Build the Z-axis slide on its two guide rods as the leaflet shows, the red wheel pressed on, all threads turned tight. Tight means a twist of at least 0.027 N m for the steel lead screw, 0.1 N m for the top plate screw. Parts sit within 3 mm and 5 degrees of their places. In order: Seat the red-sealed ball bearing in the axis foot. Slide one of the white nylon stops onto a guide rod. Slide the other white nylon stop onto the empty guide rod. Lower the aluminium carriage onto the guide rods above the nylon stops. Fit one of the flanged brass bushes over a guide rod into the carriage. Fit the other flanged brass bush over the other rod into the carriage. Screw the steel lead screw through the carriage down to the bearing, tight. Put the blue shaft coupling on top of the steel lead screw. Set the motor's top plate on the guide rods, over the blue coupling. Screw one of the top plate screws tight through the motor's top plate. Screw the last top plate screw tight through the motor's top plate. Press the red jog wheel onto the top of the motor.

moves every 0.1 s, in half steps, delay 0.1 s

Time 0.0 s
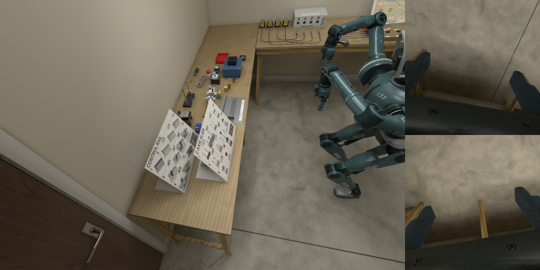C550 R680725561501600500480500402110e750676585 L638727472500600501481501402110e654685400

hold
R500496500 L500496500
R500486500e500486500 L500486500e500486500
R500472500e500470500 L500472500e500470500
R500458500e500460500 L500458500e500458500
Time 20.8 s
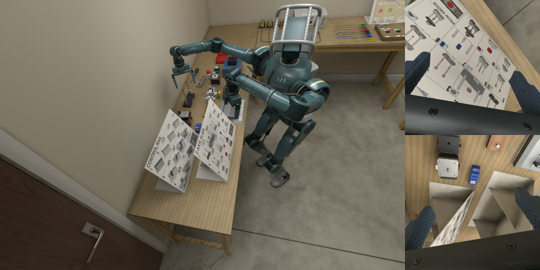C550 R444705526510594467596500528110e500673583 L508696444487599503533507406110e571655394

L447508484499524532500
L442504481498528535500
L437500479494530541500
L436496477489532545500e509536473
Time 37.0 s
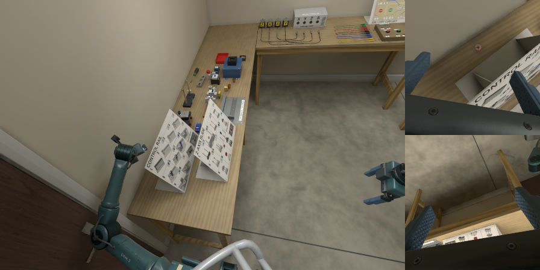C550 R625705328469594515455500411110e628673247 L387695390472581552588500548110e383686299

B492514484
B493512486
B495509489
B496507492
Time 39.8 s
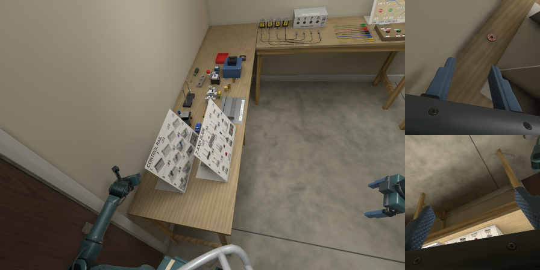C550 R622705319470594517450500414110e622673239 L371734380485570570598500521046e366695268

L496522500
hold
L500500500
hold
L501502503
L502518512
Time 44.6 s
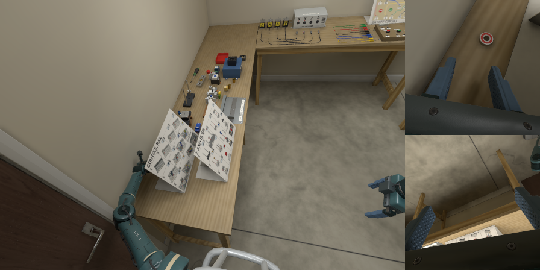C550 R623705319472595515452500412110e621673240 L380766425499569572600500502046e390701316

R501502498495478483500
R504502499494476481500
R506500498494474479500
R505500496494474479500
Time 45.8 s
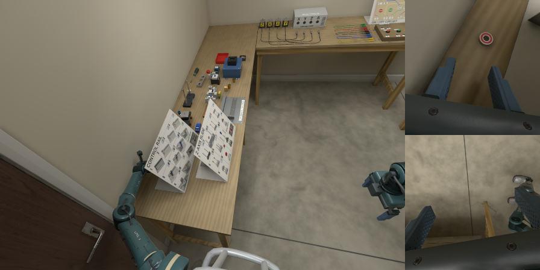C550 R625705318504600500494500400110e618668245 L380766425499569572600500502046e390701316

L501498483500506500500e483486486
L504498463500512500500
L504496455500514500500
L506494455500514500500
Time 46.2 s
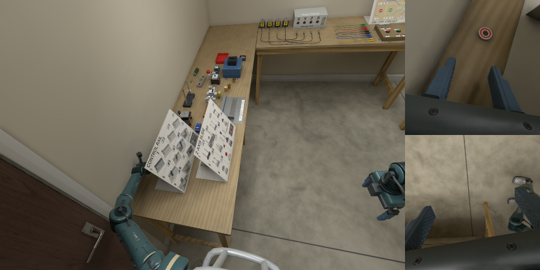C550 R625705318504600500494500400110e618669245 L380765420502569572600500497046e385698310

L507488452500512500500
L505482446500512500500
L504474443500512500500
L506468442500512500500
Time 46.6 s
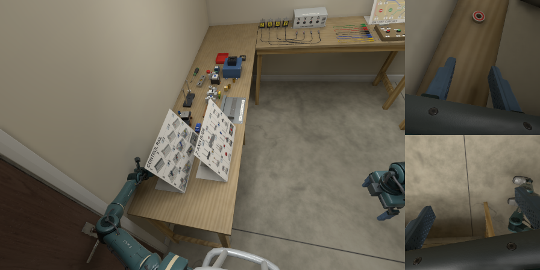C550 R625705318504600500494500400110e618669245 L381762409509569571599500488046e376695299

L508468441500510500500
L506468442499510498500
L505474451499508498500
L504480463500506500500
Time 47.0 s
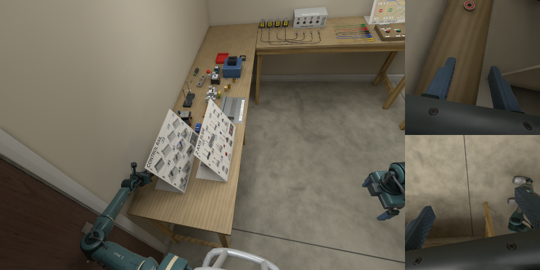C550 R625705318504600500494500400110e618669245 L383756396514569571598500481046e370693286

L503490480500504500500
L500496494
hold
hold
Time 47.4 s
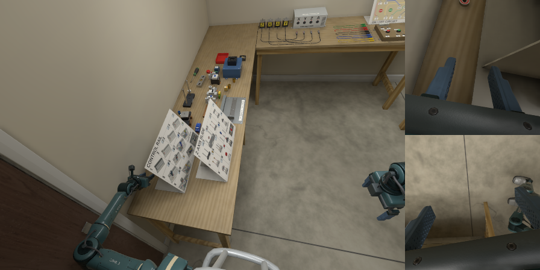C550 R625705318504600500494500400110e618669245 L383754393516569570598500478046e369693283

L501500498
L503500495 B502501500
L503500489 B505503500
L504502484 B507505501
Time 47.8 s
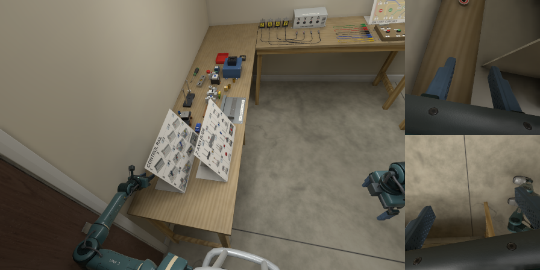C550 R625705319504600500494500400110e618669246 L383753392516569571598500478046e369692283

L507502481 B509507501
L508500477 B510508501
L509502474 B511508500
L511502474 B512509501
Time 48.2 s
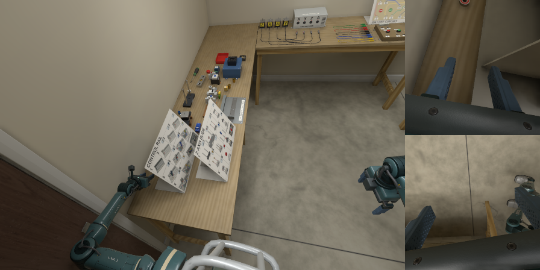C550 R623705325504600500494500400110e617669251 L383754392516569571598500479046e366692283

L509500474500502500500 B512509501
L507500475 B511508501
L506500477 B509507500
L507498481 B508506500
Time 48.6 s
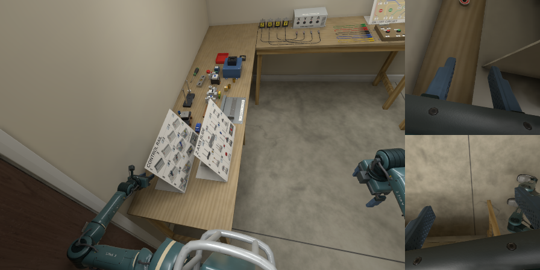C550 R621705331504600500495500400110e615669258 L383754393516569570598500478046e363691284

L504500486 B506504501
L504500493 B504502501
hold
hold
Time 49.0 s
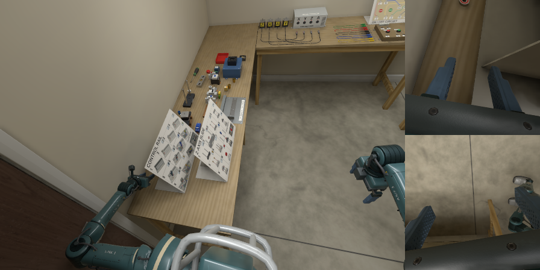C550 R621705333504600500495500400110e615669260 L383754393516569570598500478046e363690284

hold
hold
L501500504
L502500522502498499500
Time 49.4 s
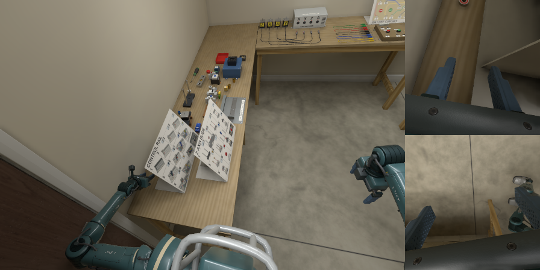C550 R621705333504600500495500400110e615669260 L383753393516569570598500478046e363690285

L502502543502496499500
L501504556504494499500
L501504562504494499500
L501504564504494501500
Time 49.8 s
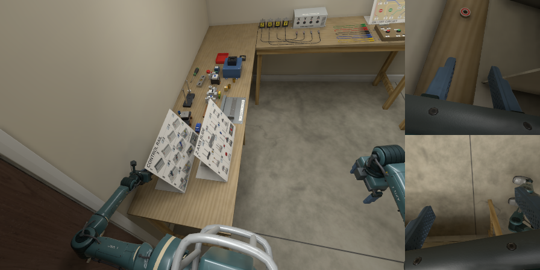C550 R621705333504600500495500400110e615669260 L384754404514567573598500482046e365692295

L501502564504494501500
L501504564504494499500
L501504564504494499500
L501506562504494501500
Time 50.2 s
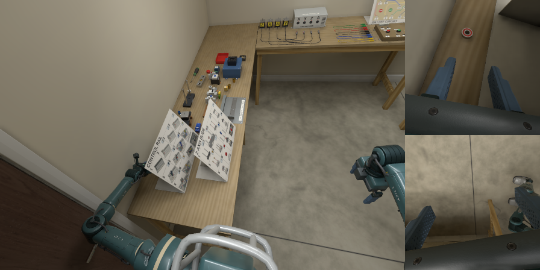C550 R621705333504600500495500400110e615669260 L384755418511565575599500486046e369694307

L502510560504494501500
L504514551504494499500
L504516545
L503518541502496501500
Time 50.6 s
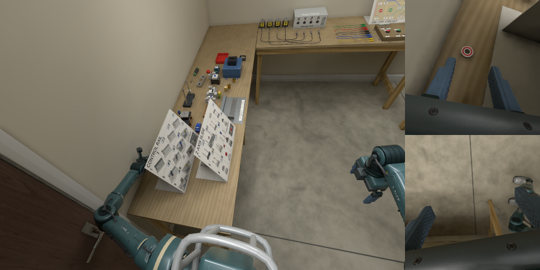C550 R621705333504600500495500400110e615669260 L385758430508563577599500489046e375696317

L503522539502494501500
L504524536502494499500
L504524536502496499500
L503524534502496499500
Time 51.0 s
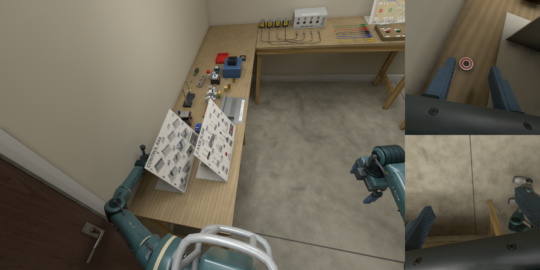C550 R621705333504600500495500400110e615669260 L386763438506562578600500493046e382700325

L505522532
L504512520500498500500
hold
hold
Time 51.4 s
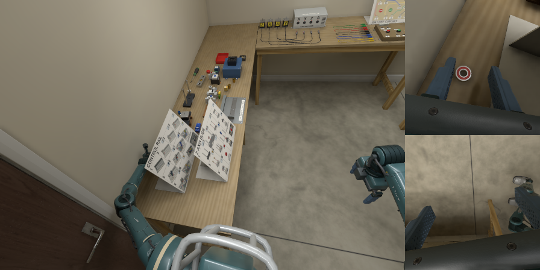C550 R621705333504600500495500400110e615669260 L386766442505562578600500495046e387704329

hold
L498512507
L497522513
L499528511
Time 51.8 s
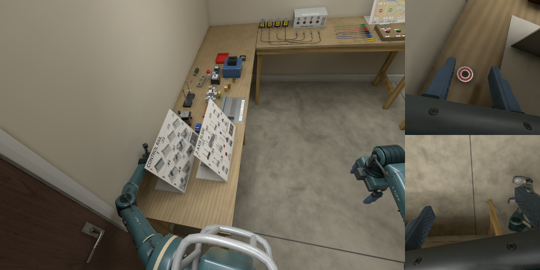C550 R621705333504600500495500400110e615669260 L386768443505562578600500494046e389706331

L498524507
L497522503
L499518502
L498510501
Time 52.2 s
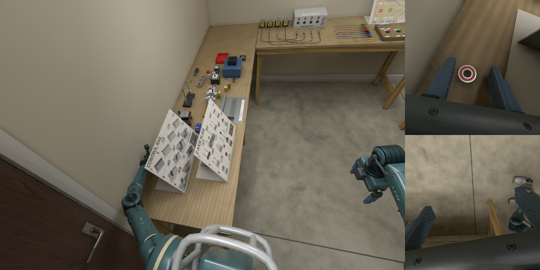C550 R621705333504600500495500400110e615669260 L386773444505562578600500494046e392711332

hold
hold
L500498500501498502460
L500500500501500502460
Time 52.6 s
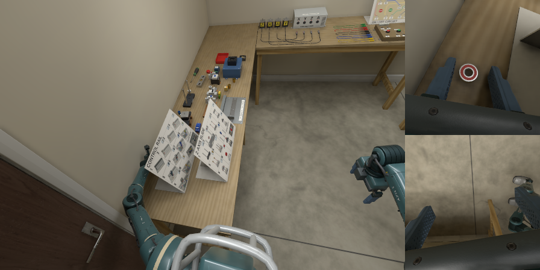C550 R621705333504600500495500400110e615669260 L386773444504562578600500495041e392710332

L500500500500500500460
hold
hold
hold
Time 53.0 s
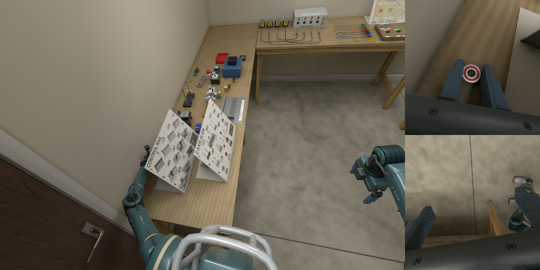C550 R621705333504600500495500400110e615669260 L386773444504562578600500495024e392710332

L500498500
L501486498
L501474496
L501468489
L502472485
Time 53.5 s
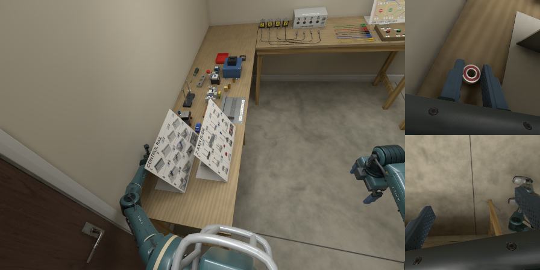C550 R621705333504600500495500400110e615669260 L386768443504562578600500495024e389706331

L501484489
hold
hold
L500500500
L499498496
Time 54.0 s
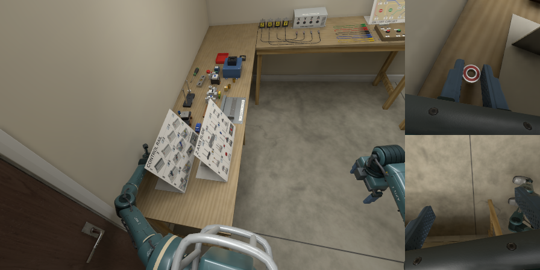C550 R621705333504600500495500400110e615669260 L386766442504562578600500495024e387704329

L498488486500502500500e485482492
L497478474500504500500
L494472464498504499500
L495472460498504499500
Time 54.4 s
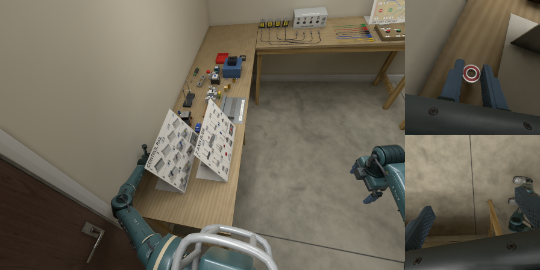C550 R621705333504600500495500400110e615669260 L386763438505562578600500493024e382699325

L495472462500506500500
L495472462
L495474460498504501500
L496474455
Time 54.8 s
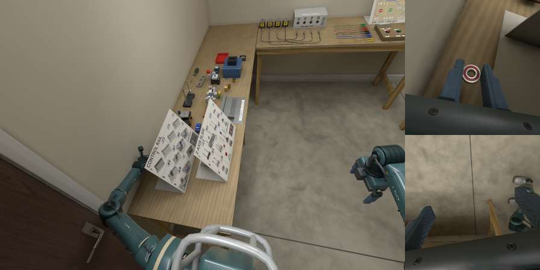C550 R621705333504600500495500400110e615669260 L384757430507562578600500490024e375695316

L494474448
L492474442
L491474438
L490476436498500499500
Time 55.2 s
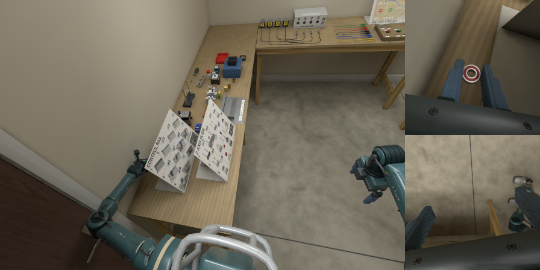C550 R621705333504600500495500400110e615669260 L383752418508563577599500490024e368693303

L490478436
L491476438
L489474439498498501500e481498435
L488472441e486502435
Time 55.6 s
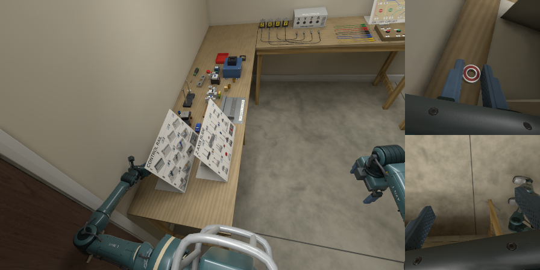C550 R621705333504600500495500400110e615669260 L380746404508564577600500490024e363692289

L487466447500496500500e489502441
L487460454500494500500e495500445
L486452456498492501500
L483440461498488501500
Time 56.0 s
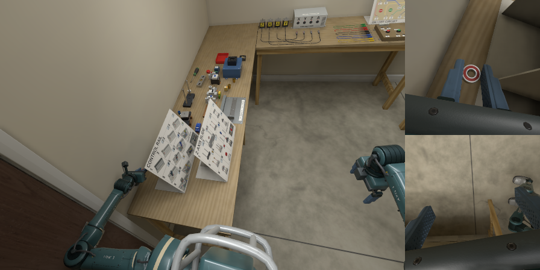C550 R621705333504600500495500400110e615668260 L378738393505564577600500494024e362692276

L481432468498486501500
L483426476498484501500
L492426486498484499500
L503426495500484500500
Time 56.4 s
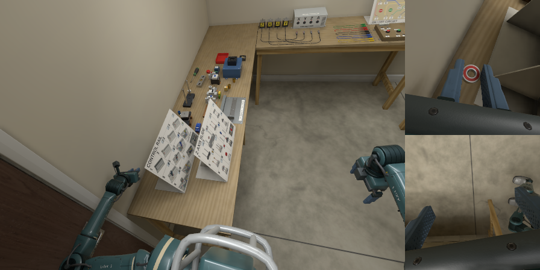C550 R621705333504600500495500400110e615669260 L374723386496565576600500505024e362691271

L518430505500486500500e499504527
L533432514500488500500
L548436524500492500500
L558440529500492500500
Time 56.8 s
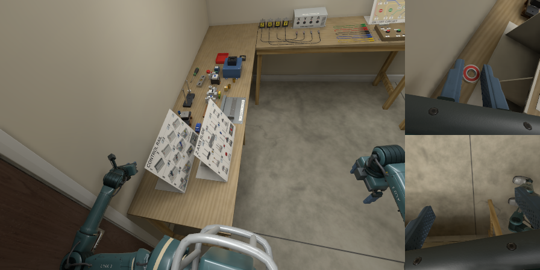C550 R621705333504600500495500400110e615668260 L379708388489565575599500515024e362691280

L561444531500492500500
L558448529500494500500
L546458524500496500500
L534470517500496500500
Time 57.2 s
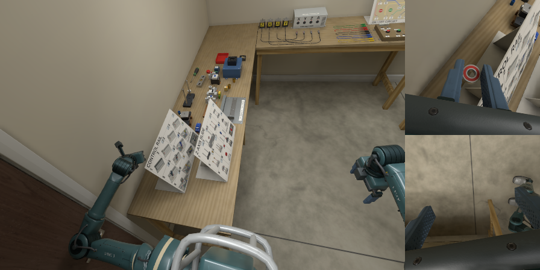C550 R621705333504600500495500400110e615668260 L392696394485566574598500520024e365690296

L517484508
L505494503
hold
hold
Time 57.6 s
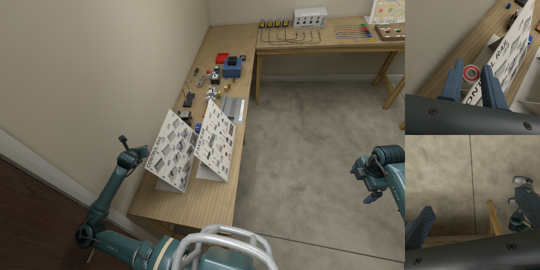C550 R621705333504600500495500400110e615668260 L395693396484566574598500521024e366690299

E498499
E481486
E452462
E418434
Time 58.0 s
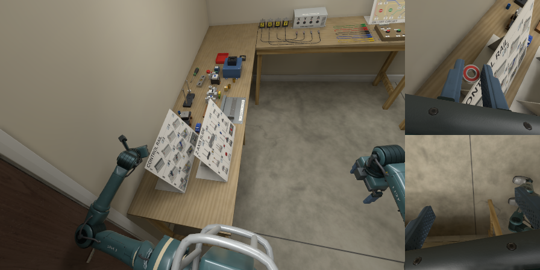C550 R621705333504600500495500400110e615668260 L395693396484566574598500521024e366690299

E392413
E381404
E389410
E414430
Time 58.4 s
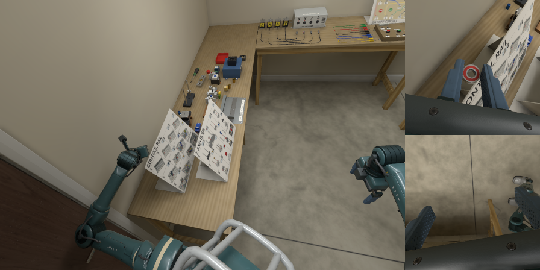C550 R621705333504600500495500400110e615668260 L395693396484566574598500521024e366690299

hold
hold
hold
hold
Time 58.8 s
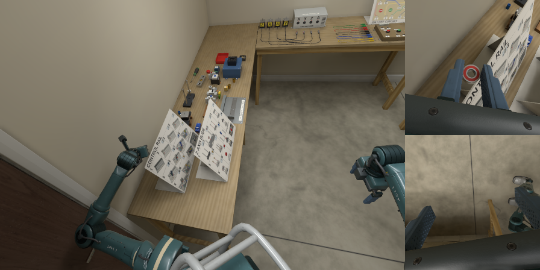C550 R621705333504600500495500400110e615668260 L395693396484566574598500521024e366690299

hold
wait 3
B501498502
B502495506
B503492511
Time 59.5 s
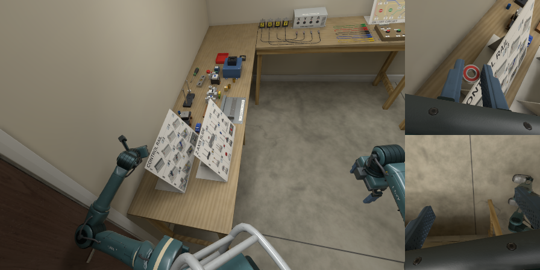C550 R621705334504600500495500400110e615668261 L394693395484566574598500522024e367690298

B503489515
B504486518
B506484521
B507481525
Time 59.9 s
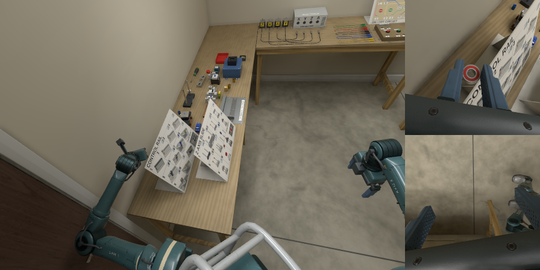C550 R622705340504600500501500400110e620668267 L392693389480566573596500527024e370690291

L502502501 B508478529
B509476532
B510474534
B511472537
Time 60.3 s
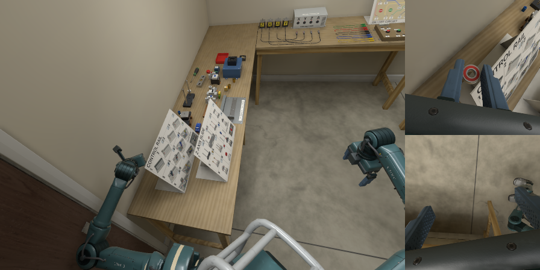C550 R623705353504600501510500401110e628668280 L390693380473566570593500536024e376690280

B511470540
B512468543
B513466545
B514465547
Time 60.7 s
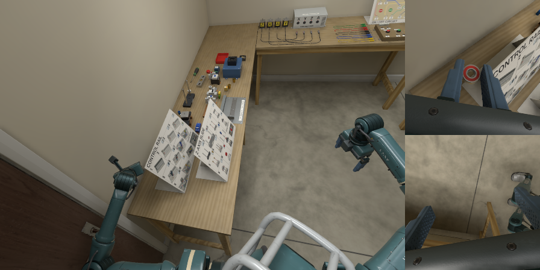C550 R622705369504600501523500403110e637668297 L388693366464566566588500548024e387690265

B514464548
B514463549
B515462551
B515461552
